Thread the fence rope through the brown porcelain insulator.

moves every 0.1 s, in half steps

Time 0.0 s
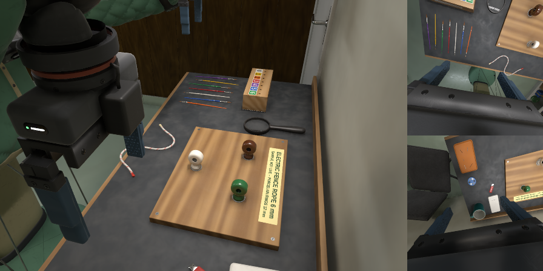C536 R474556307500600500527500596110e370555259 L491564473500600500473500404110e460563582

R497498501500500500497 L497498501500500500497
R496502509500494500500e507496503 L504502495499504497500e502496495
R492508523500486500492e501486503 L512510488498512495491e502488496
R486516537500476500500e497478503 L522520479496522489500e501482498
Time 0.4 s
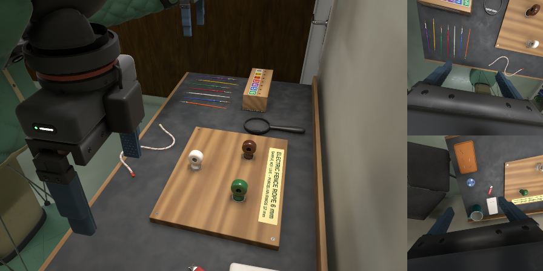C536 R473558310500600500520500598102e369553259 L493566470503600499467500406101e460561582

R482524551500466500493e495472502 L536532468494532484491e502488495
R477534566500456500500e494464504 L547542457491540481500e508504486
R477540577500448500493e500476504 L555550450487548479492
R474544583500444500500e518498508 L560554443483552479500
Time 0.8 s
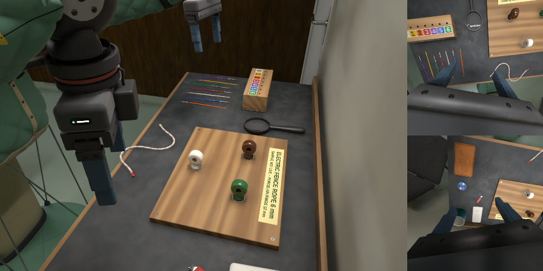C536 R469566324500600499485501599088e366546259 L504576461514598489439500421084e461561581

R476546585500444500493e527514508 L561554442480554480491
R472546588502440501500e532522507 L560556439480554480500
R471544586502442501492e536518512 L557554440478552481491
R471544586502442501500 L553554438476554485500
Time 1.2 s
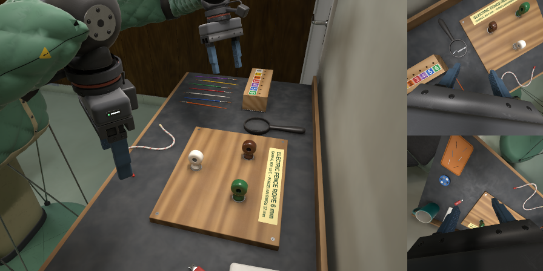C536 R463577343500600499444500583073e371549261 L517588447518593467412500452066e463571578

R473546586503442499493 L555554439474554489492
R473546586500442500500 L553554438474554491500
R473544582500444500493 L548554440473552492493
R471544586502442501500e551522523 L542554440474548495500
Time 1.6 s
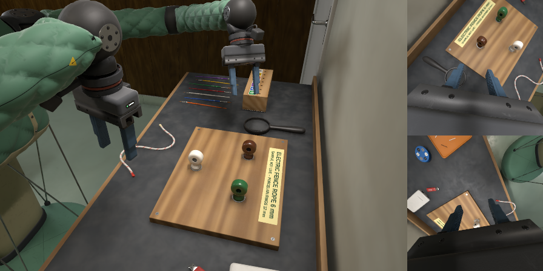C536 R458588362500600500414500550059e380553264 L529601434505584446400499490051e467584572

R472546584502442501493e555518529 L529556443477542498496
R473546586500442500500e561522531 L518558445478538499500
R474546585500442500492e563528535 L507558450483532499500
R471546586502442501500e563528536 L497552457487524501500
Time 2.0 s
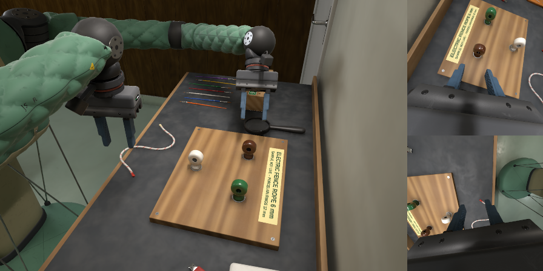C536 R453597379500600499401500513044e392556270 L533612424490576436401500515047e470597562

R471546586502442501494e564530539 L491548461490518502497
R473548580501442498500e561532540 L490540469493514501500
R475556572501444498495e558538543 L491528476496510500500
R479564557502450501500e545544533 L495512487
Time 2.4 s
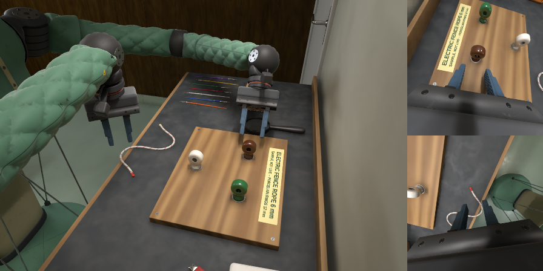C536 R447610398500600499406500465033e404562279 L531622416481572433404500527044e472603557

R484572541502454501500 L496504494
R490570524500460500500
R494564508500470500497 L496496498500500500500
R497554503503478499500
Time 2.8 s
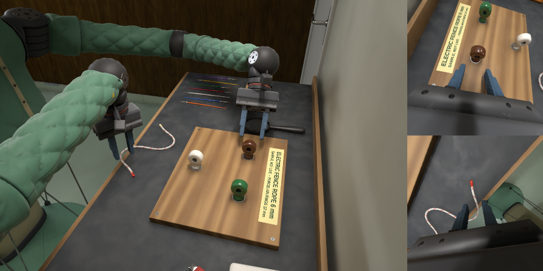C536 R446626402499600500419499441030e410571283 L531622416481572433404500527044e472604556

R498538499501484498500
R498522499500492500500
hold
L498498499
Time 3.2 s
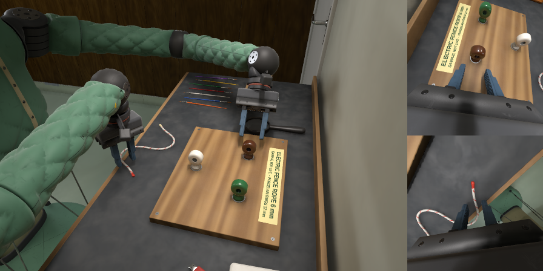C536 R446630403499600500423500437030e410575283 L531622416481572433404500527044e472604556

hold
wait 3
R496496498 L496494498
R495494498
L496494498
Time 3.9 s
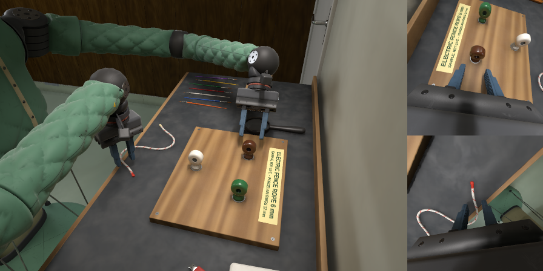C536 R445630402500600500423500437030e409575282 L531622416481572433404500527044e472604556

hold
hold
R498500499500498500492
R499502497
R499506497
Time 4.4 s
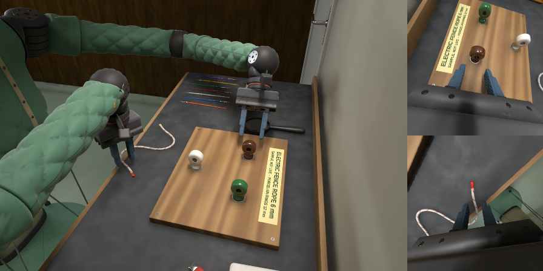C536 R445630402499600500423500436022e409575282 L531622416481572433404500527044e472604556

R499508497501498498500
R499510497
R498510499
R498508499
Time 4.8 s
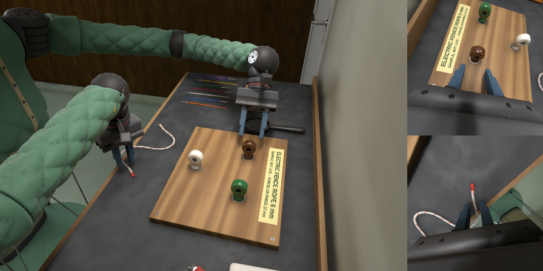C536 R446633402500600500424500435022e409577282 L531622416481572433404500527044e472604556

R498508499
R498508499
R498508499
R498510499
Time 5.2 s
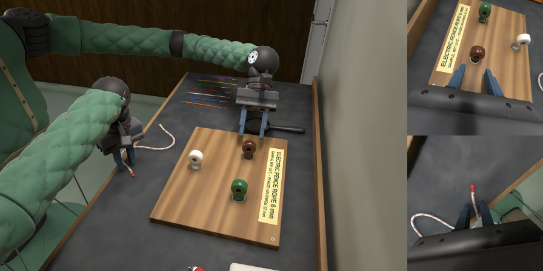C536 R446635402500600500424500435022e409578282 L531622416481572433404500527044e472604556

R498498499
hold
hold
hold
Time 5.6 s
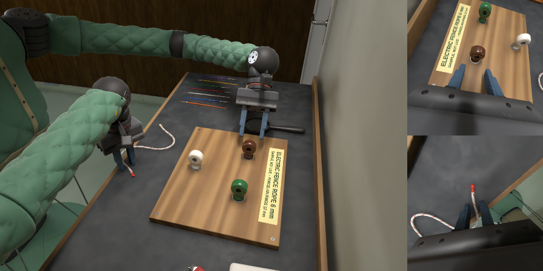C536 R446635402500600500424500435022e409578282 L531622416481572433404500527044e472604556

hold
hold
R498498499500500500478
hold
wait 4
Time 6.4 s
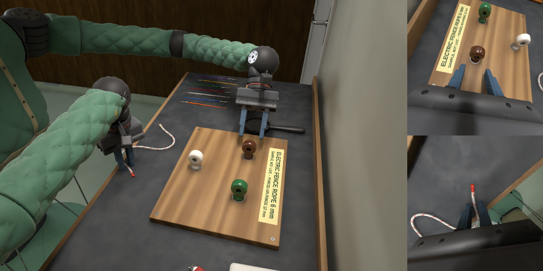C536 R446635402500600500424500435016e409578282 L531622416481572433404500527044e472604556

hold
hold
hold
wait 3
R501482498500508500500
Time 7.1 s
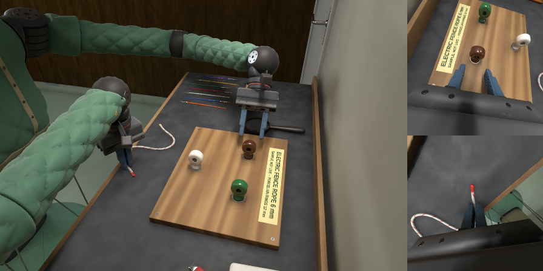C536 R446635402500600500423500436004e409578282 L531622416481572433404500527044e472604556

R503466497498518499500
R508446497498528499500
R512430497500538500500
R518418495500546500500
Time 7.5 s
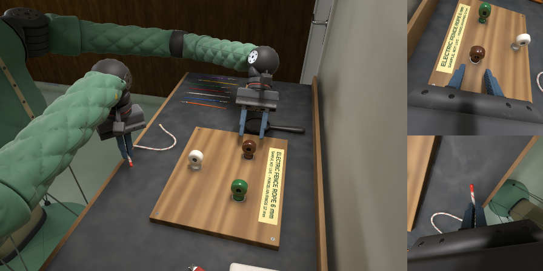C536 R448624401500600499412500452004e409573282 L531622416481572433404500527044e472604556

R522410494500554500500e503450503
R530416491498564499500
R538430488498572499500
R543446486498576499500
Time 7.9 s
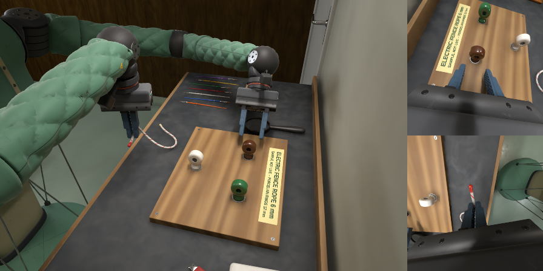C536 R456606399500600499400500505004e410562284 L531622416481572433404500527044e472604556

R544460484498576499500
R547472483500578500500e504480506
R549478482500578500500
R549484482498574499500
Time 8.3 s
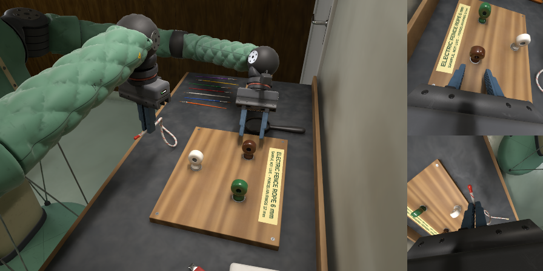C536 R467600396498600498420500560004e411556285 L531622416481572433404500527044e472604556

R551488483498576499500
R551488483498578499500e510490511
R551488483499578502500e510490511
R548492484499576502500e513492515
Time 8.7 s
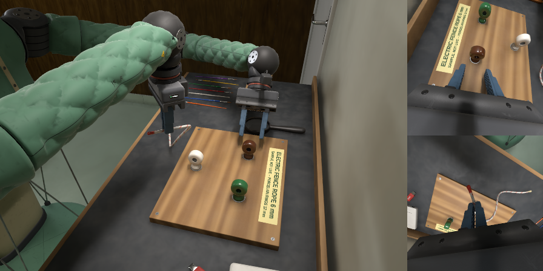C536 R479598392496600499467500594004e412553287 L531622416481572433404500527044e472604556

R551494483500576500500
R553496484500578500500
R551500483500576500500
R553504484500576500500e517504516
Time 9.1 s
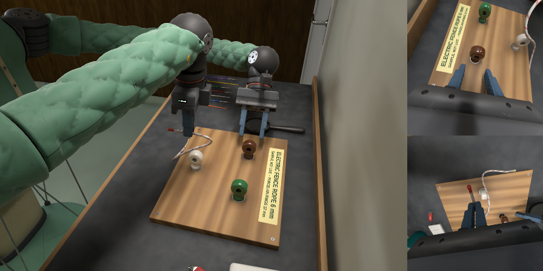C536 R491598389495600501525500597004e415551290 L531622416481572433404500527044e472604556

R552506486500574500500e520504520
R554512487500576500500e520506520
R557518486502578501500e522512520
R557518486502576501500e522512520
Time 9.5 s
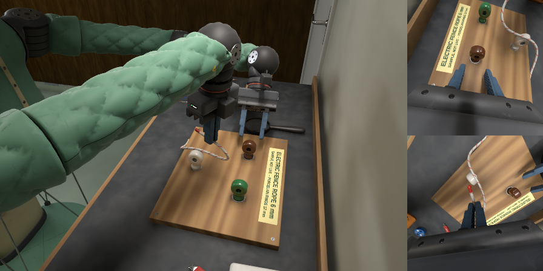C536 R502601386495600504569501572004e417551293 L531622416481572433404500527044e472604556

R557522486502578501500e522516520
R555528489501576498500e524518524
R553534493501572498500e524522524
R548538499501564498500e527522527
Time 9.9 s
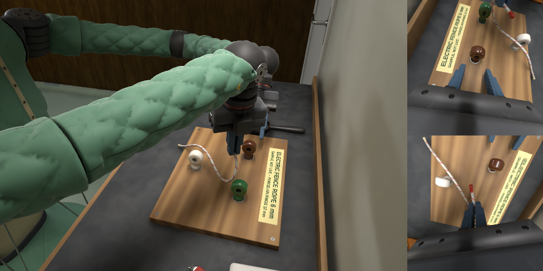C536 R517609384498600507599501515004e421553296 L531622416481572433404500527044e472604556

R540540504501552498500
R526534505501538498500
R516526503500526500500
R507510503
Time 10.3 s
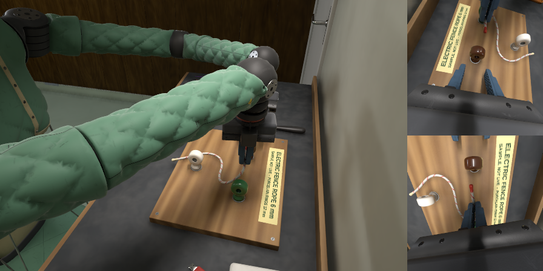C536 R522616385500600508600501491004e424556300 L531622416481572433404500527044e472604557

hold
R496496498501500498500
hold
hold
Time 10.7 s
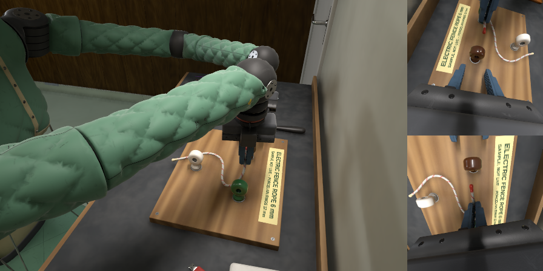C536 R523617385500600508599500489004e424556300 L531622416481572433404500527044e472604557

R499508502498504499500
R501522507498508499500
R501530513500510500500
R500526515500510500500
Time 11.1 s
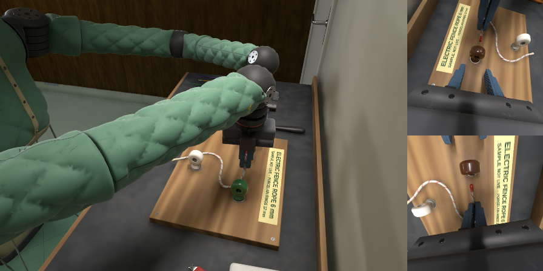C536 R523622387501600507599500484004e426558301 L531622416481572433404500527044e472604557

R501518518500508500500
R504506521e521508527 L496496498500500500493
R503498523 L495498491
R503496523 L494502484500500500486
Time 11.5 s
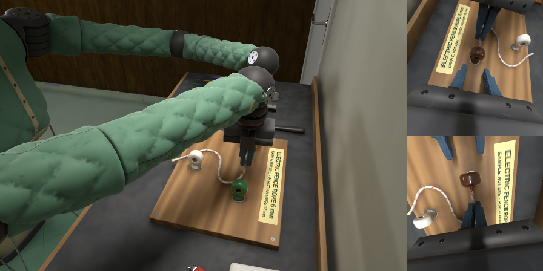C536 R524624392501600507598500481004e428558304 L530622415481572433404500527030e472604556

R505498524 L494504480
R508496527501498498500 L494504478501500498494
R505494528 L494502480
R504492521 L493500482
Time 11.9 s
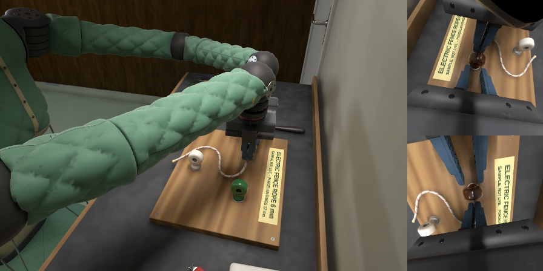C536 R526624398501600507598500482004e431559308 L530624411481572433404500527024e473605553

R501494512
R498496504
L497498497
L497498497500500500476
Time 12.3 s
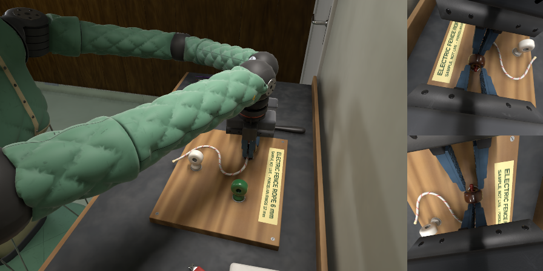C536 R526623399502600507598500482004e432559310 L529624410481572433404500527024e473605552

hold
hold
hold
hold
L496496498
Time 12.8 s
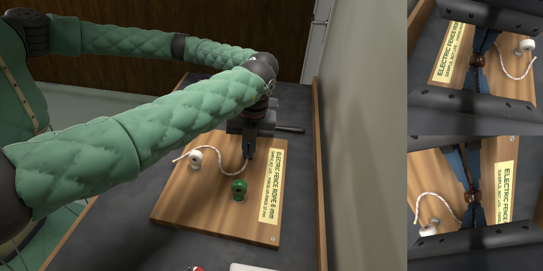C536 R526624399502600507598500482004e432559310 L529624410481572433404500527006e473605552

hold
hold
R498496499500500500512
hold
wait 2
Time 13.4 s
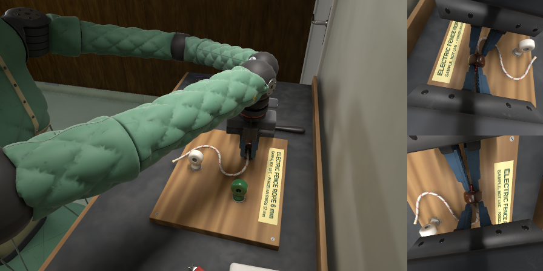C536 R527623399501600507598500482016e432559310 L529624410481572433404500527006e473605552

R497490497 L498498505503494499500
R494476493 L500498520505486498500
R492458488500500500510e502486505 L500498535510474498500
R489440484 L499498552516462498500
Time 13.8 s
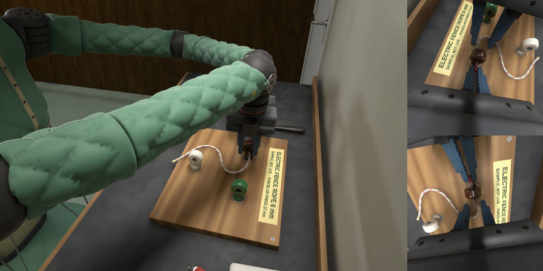C536 R526619398501600507598500482026e431556309 L530624414489575435401500516006e471603557

R479426482500500500516 L490500561521454498500
R467416481 L479504563523448502500e483460549
R462420483500500500512 L464508556524446504500e485466539
R466430487 L456508551522448505500e488476527
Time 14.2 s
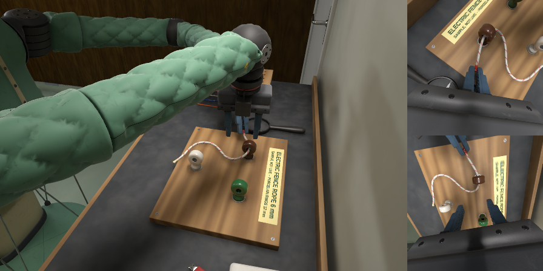C536 R520602394502600507598499482054e426548304 L525626428512585448403500478006e467595570

R473446492500500500506 L452510544521450507500e493482516
R478460495 L450510539518452508500
R486476496 L458508532515462506500
L469504521510474507500
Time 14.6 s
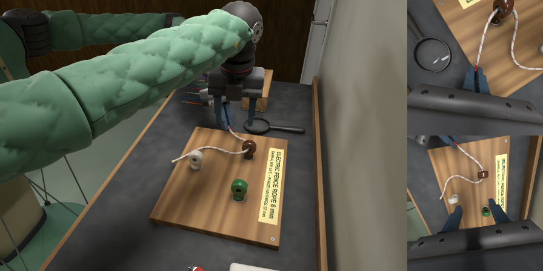C536 R516594393502600507598499482060e423544302 L516628437523591466416501446006e464591575

L479500513507484505500
hold
R496496498 L498498499502498501500
hold
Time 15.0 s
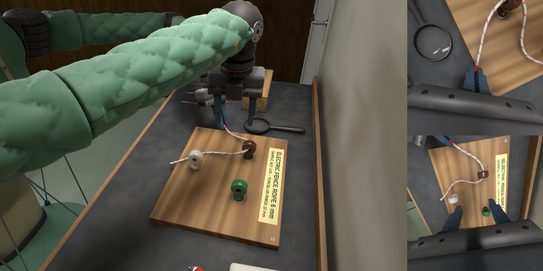C536 R516593393502600507598500482060e423544302 L513629438523593470420500440006e464591575

L496496498
L496496498500500500522
hold
hold
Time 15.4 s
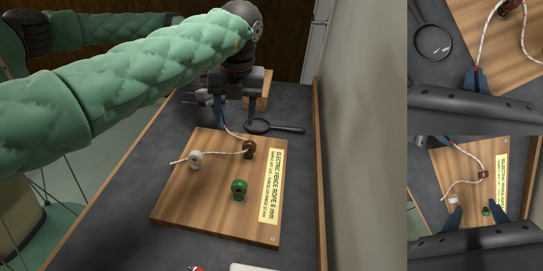C536 R516593393502600507598500482060e423544302 L513629438523593470420500439010e464591574

hold
hold
hold
L497490501500500500504
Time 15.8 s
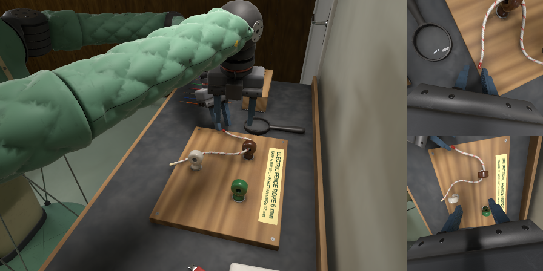C536 R516593393502600507598500482060e423544302 L513629438523593470420500439028e464591574

L497478501
L495462502500500500507
L492446503
L494430504500500500511
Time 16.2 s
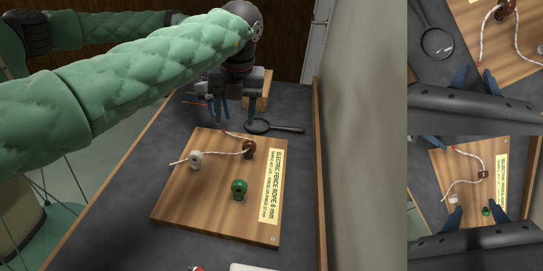C536 R516593393502600507598500482060e423544302 L513622439523593470420500439039e464588575

L493418506
L491420505500502500507e506466496
L494426504e506470496
L494442504500500500503
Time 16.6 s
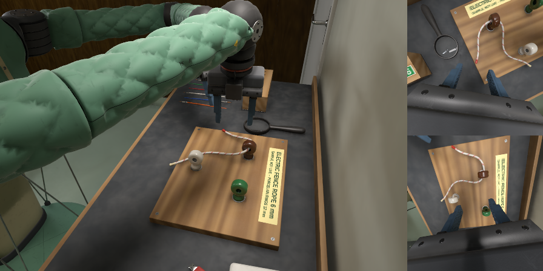C536 R516593393502600507598500482060e423544302 L512605440523593470420500440057e465580575

L495458502
L497472501
L497486501
hold
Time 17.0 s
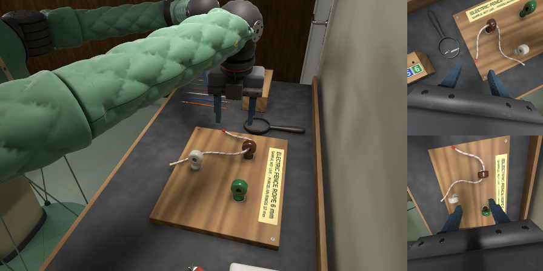C536 R516593393502600507598500482060e423544302 L511600441522593470420500440060e465578575

hold
hold
hold
hold
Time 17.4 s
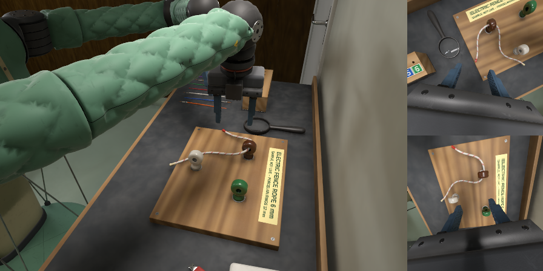C536 R516593393502600507598500482060e423544302 L511600441522593470420500440060e465578575

hold
hold
hold
hold
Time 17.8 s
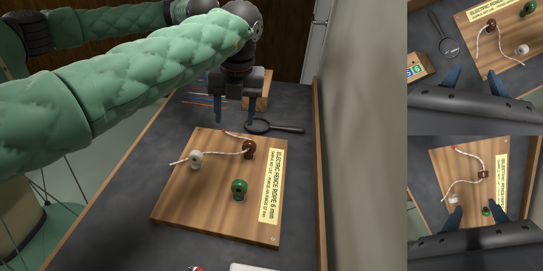C536 R516593393502600507598500482060e423544302 L511600441522593470420500440060e465578575

done
